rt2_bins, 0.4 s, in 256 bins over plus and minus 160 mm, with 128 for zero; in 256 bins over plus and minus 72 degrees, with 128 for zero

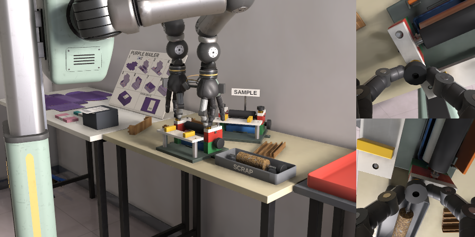R 460 -79 122, 0 0 -100, 76 65 0, 20, tips 0 -20 144, 23 78 145, 0 18 146, -23 79 145. L 412 67 122, 0 1 -100, -20 -98 -1, 21, tips 0 20 144, 23 -86 142, 0 -19 146, -23 -79 145. Base. Camera -175 -1300 485, 38 89 -25, 92 -40 -1

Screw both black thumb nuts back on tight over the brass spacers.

0 128 128 127 128 128 129 239 128 102 141 128 128 128 128 163 151 128 129 128 128 128 129 128 128 128 238 128 152 140 128 130 130 128 92 152 128 128 128 128 128 128
